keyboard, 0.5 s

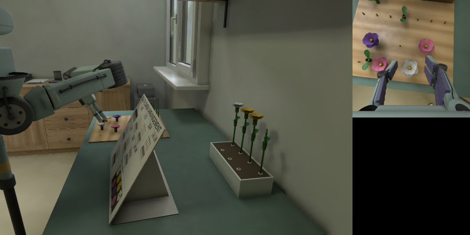R -394 376 1164, 46 88 14, 31 -1 -95, 66. Base. Camera 465, 1 31 95, 100 -2 0

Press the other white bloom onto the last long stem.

> a6 f3 w3
